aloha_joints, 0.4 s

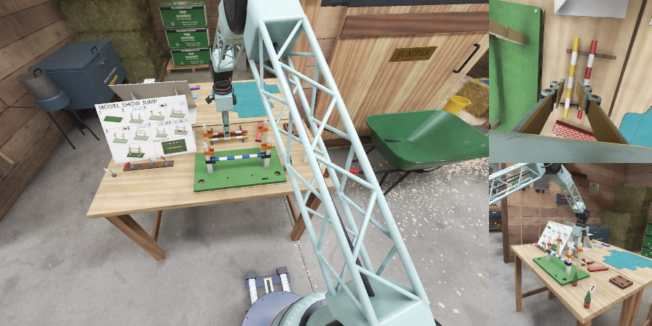R joints -22 55 77 0 48 102, 898 345 76, 0 -1 -100, 98 17 0, 34. Torso joints 146. Base. Camera 58 213 754, 66 2 -75, 4 -100 0
[-0.380, 0.952, 1.351, -0.008, 0.843, 1.783, 0.20, 0.146, 0.000, 0.000, 0.000]

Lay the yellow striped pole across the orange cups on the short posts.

[-0.380, 0.972, 1.354, -0.009, 0.819, 1.783, 0.20, 0.146, 0.000, 0.000, 0.000]
